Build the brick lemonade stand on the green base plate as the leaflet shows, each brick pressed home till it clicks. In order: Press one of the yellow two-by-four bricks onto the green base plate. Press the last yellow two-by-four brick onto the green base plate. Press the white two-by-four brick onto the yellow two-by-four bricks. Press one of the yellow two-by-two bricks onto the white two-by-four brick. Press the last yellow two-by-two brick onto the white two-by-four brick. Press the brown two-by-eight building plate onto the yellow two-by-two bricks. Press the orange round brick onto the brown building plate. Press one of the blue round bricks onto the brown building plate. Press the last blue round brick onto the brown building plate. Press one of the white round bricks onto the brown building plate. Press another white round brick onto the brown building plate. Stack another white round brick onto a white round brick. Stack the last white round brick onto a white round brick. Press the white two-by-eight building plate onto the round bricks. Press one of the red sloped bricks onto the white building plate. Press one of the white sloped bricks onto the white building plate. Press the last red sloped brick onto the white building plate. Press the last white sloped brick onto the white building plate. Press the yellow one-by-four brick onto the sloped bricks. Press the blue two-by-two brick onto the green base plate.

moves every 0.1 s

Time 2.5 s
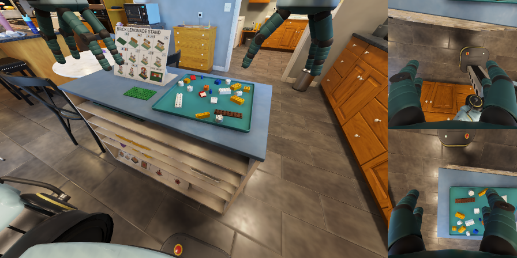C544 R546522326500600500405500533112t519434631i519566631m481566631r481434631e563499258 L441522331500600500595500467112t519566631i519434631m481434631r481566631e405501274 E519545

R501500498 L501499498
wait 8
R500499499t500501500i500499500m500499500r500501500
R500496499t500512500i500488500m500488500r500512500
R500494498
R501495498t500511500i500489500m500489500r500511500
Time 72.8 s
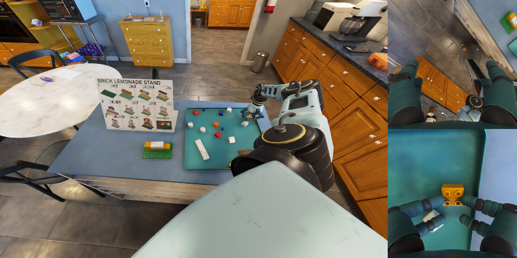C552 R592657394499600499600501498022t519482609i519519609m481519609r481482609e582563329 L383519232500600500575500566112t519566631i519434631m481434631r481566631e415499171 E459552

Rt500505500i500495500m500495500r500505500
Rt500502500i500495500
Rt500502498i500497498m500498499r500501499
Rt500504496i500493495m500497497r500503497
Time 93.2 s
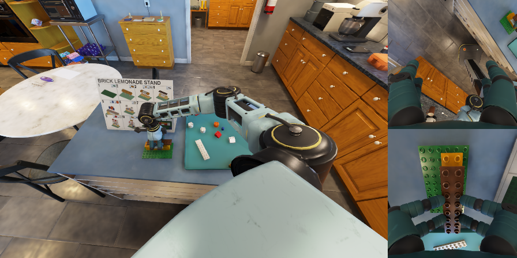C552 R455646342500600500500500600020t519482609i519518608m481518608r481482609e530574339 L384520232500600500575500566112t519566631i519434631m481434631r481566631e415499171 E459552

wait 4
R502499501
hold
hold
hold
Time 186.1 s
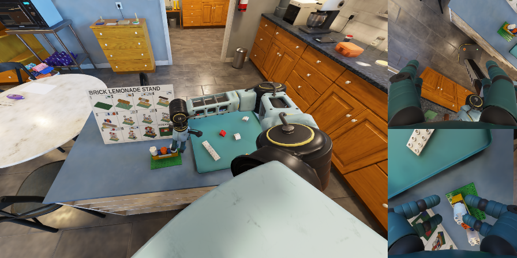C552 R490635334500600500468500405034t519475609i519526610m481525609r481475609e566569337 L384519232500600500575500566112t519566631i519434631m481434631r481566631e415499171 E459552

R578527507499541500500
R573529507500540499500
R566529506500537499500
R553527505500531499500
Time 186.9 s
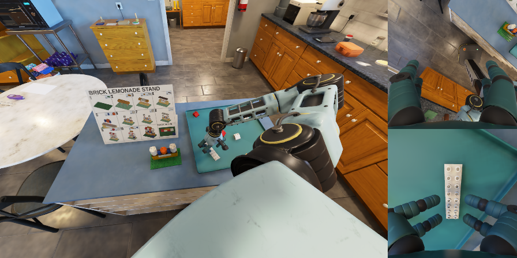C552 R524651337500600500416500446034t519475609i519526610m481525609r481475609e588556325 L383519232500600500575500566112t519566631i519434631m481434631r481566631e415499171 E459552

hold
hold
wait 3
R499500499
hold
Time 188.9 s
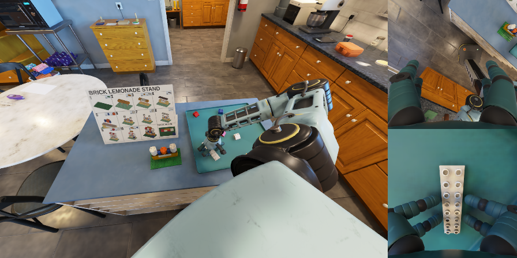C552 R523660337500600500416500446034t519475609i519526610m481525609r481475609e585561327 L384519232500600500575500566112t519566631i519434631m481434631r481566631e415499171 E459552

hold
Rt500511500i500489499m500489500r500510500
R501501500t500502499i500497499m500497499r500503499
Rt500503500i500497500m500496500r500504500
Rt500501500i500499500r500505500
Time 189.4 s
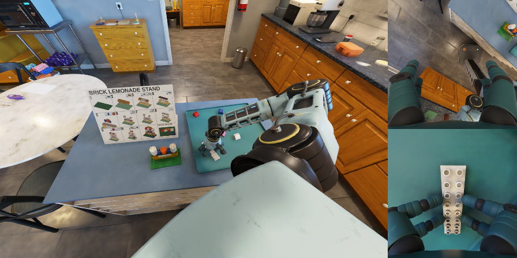C552 R523660337500600500416500446025t519480609i519521609m481520609r481480609e585561327 L383519232500600500575500566112t519566631i519434631m481434631r481566631e415499171 E459552

Rt500503499i500497499m500497499r500503499
Rt500505498i500494497m500494497r500505497
R500500499t500503498r500504497
hold
Rt500503499i500495498m500495498r500504498
Rr500505498
hold
Ri500494497r500505497
R500493499
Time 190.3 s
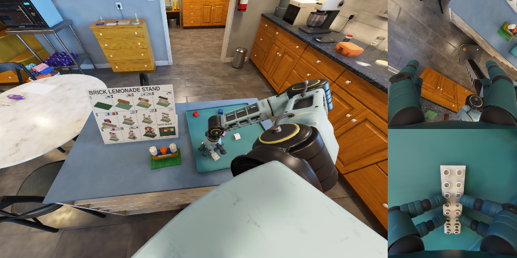C552 R523660337500600500416500446020t519482608i519519609m481518608r481482608e585561327 L383519232500600500575500566112t519566631i519434631m481434631r481566631e415499171 E459552

R500480499
R491464498500494500500
R475453496500483500500
R457451494500473500500
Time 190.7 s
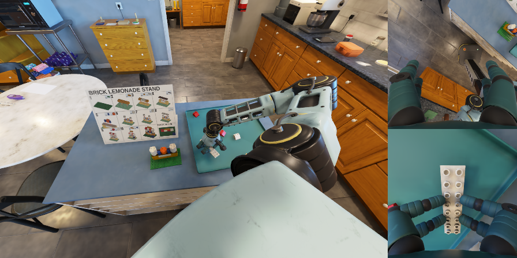C552 R519649337500600500421500438020t519482608i519518609m481518608r481482608e586558327 L384519232500600500575500566112t519566631i519434631m481434631r481566631e415499171 E459552

R442453492500466500500e469515520
R432459491500463500500
R426464490500461500500
R423470490500460500500
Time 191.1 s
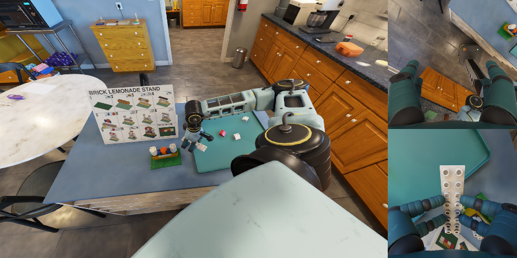C552 R497636334500600500453500412020t519482609i519518609m481518609r481482608e575564334 L383519232500600500575500566112t519566631i519434631m481434631r481566631e415499171 E459552

R422475489500459500500
R423482489500459500500
R425491489500460500500
R437501490501464501500
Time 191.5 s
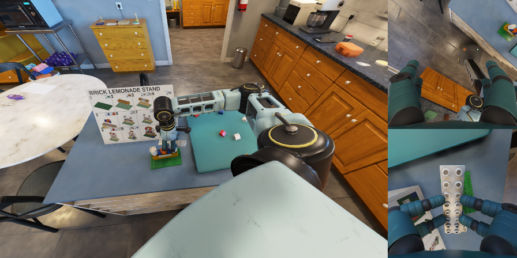C552 R472631331501600499497499400020t519482609i519518609m481518609r481482608e551572340 L384519232500600500575500566112t519566631i519434631m481434631r481566631e415499171 E459552

R454512492501472501500 L501500499
R473515495501481501500
R488512497
hold
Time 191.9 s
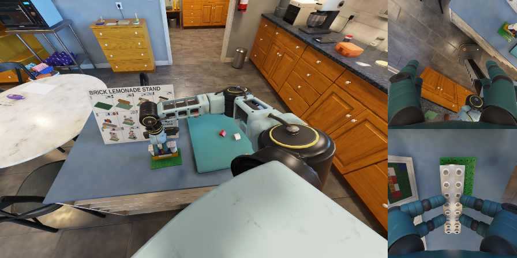C552 R463635330501600500519500402020t519482609i519518609m481518609r481482608e538575339 L384520232500600500575500566112t519566631i519434631m481434631r481566631e416499171 E459552

R500502500
R501500500500500501500
R501500500500500501500
hold
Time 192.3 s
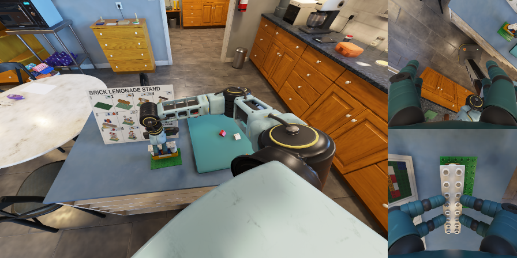C552 R463635330500600500519500402020t519482609i519518609m481518609r481482608e538575339 L384519232500600500575500566112t519566631i519434631m481434631r481566631e416499171 E459552

hold
R502501500501500501500
R502503500501501501500
R502505500
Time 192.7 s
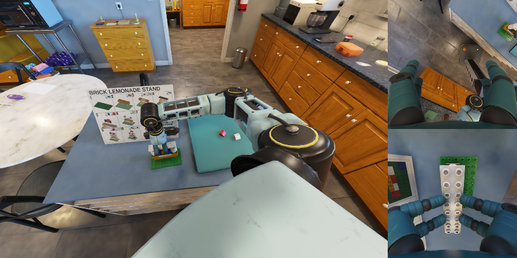C552 R463636330500600501519501402020t519482609i519518609m481518609r481482608e539575339 L384519232500600500575500566112t519566631i519434631m481434631r481566631e415499171 E459552

R501505500
hold
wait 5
R502500500
hold
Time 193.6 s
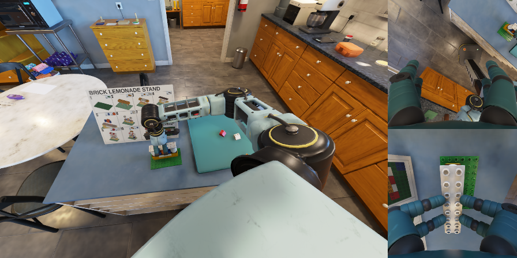C552 R463637330499600501518501402020t519482609i519518609m481518609r481482608e539575339 L384519232500600500575500566112t519566631i519434631m481434631r481566631e416499171 E459552

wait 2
R501500499
hold
R501502499
R501503499
R501505499
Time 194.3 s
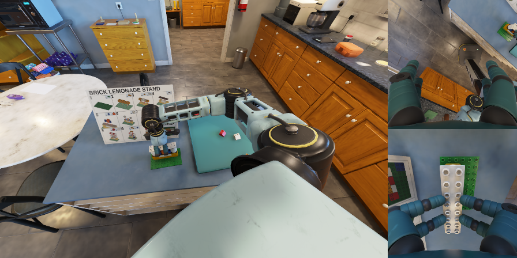C552 R463638330499600501518501402020t519482609i519518609m481518609r481482608e539576339 L384519232500600500575500566112t519566631i519434631m481434631r481566631e416499171 E459552

R501506499
R501507499501500500500
R501509499502500501500
R501512500503500501500
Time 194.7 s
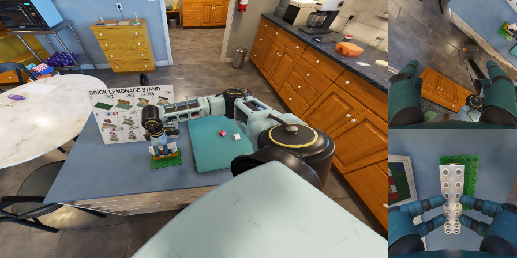C552 R462638330499600502518502402020t519482608i519518608m481518608r481482608e538576339 L384520232500600500575500566112t519566631i519434631m481434631r481566631e415499171 E459552

R501513500503500501500
R501512500502500500500
hold
R501510500
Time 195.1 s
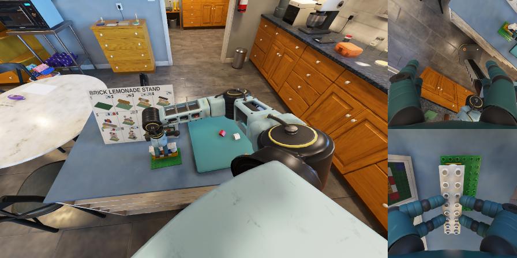C552 R462639331498600505518505402020t519482608i519518607m481518607r481481608e538576340 L383520232500600500575500566112t519566631i519434631m481434631r481566631e415499172 E459552

hold
hold
R501505500498500500500t500502500i500498500m500498500r500503499
R501500500496500499500t500501500i500500501m500500501r500501500
R501499500496500499500t500498500i500502500m500502500r500498500
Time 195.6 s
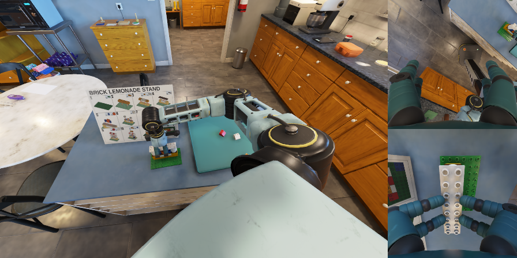C552 R463639330499600503518503402020t519482608i519518607m481518607r481481608e538576339 L383520232500600500575500566112t519566631i519434631m481434631r481566631e415499172 E459552

R501498500t500495500i500504500m500504500r500495500
R501497500t500491503i500508503m500508503r500491503
R502496499i500508504m500509504
R502494499t500495503i500506504m500506504r500495503
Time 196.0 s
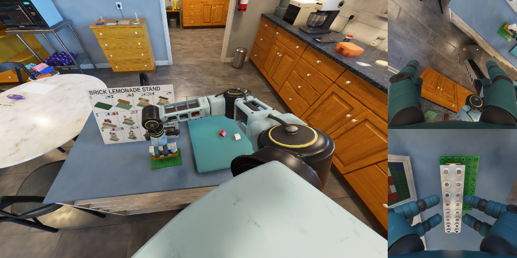C552 R463638330499600501518501402035t519474610i519525610m481525610r481474610e539576339 L384519232500600500575500566112t519566631i519434631m481434631r481566631e416499171 E459552

R501492499
hold
Rr500499501
hold
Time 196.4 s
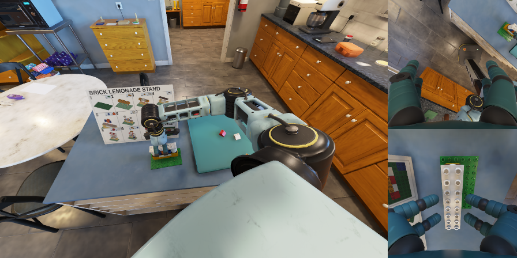C552 R463637330499600501518501402038t519473611i519527611m481527611r481473612e539575339 L384519232500600500575500566112t519566631i519434631m481434631r481566631e416499171 E459552

hold
R507490501499496500500t500503498i500497498m500497498r500503498
R514482503499490499500
R530480509499479499500t500503498
R544484515500468499500t500499500i500501500m500501500r500499500
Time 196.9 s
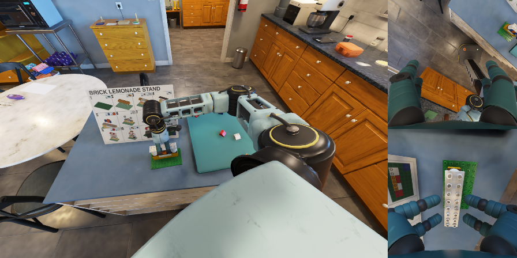C552 R467633331500600500528500404033t519476610i519525610m481525610r481475610e543573340 L384520232500600500575500566112t519566631i519434631m481434631r481566631e416499171 E459552

R556492523500461500500t500502499i500497499m500497499r500503499
R560499529500457500500i500499499m500498499r500502499
R560504535500456499500i500497499
R556508540500456499500i500499500
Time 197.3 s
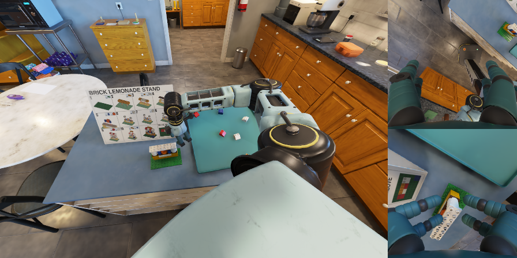C552 R484631339499600500568501426030t519477609i519523609m481523609r481477609e561567339 L384519232500600500575500566112t519566631i519434631m481434631r481566631e415499171 E459552

R551510545500456499500
R546512549500456499500
R540514553500455500500
R535516557500455500500
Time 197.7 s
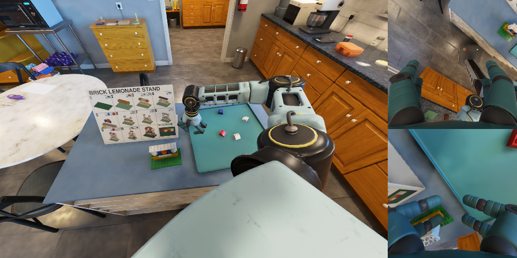C552 R500635355500600499595500468029t519477609i519523609m481523609r481477609e572563336 L384519232500600500575500566112t519566631i519434631m481434631r481566631e415499171 E459552

R528517561501455500500e499497501
R522518563501455500500
R515518566502455500500
R509519567501456500500
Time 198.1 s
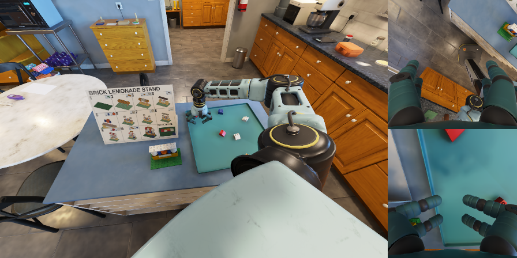C552 R508641375500600499598500518029t519477609i519523609m481523609r481477609e569563337 L384519232500600500575500566112t519566631i519434631m481434631r481566631e415499171 E459552

R503519564501457500500
R498519560502460501500
R494517548502466501500
R493515536502473500500
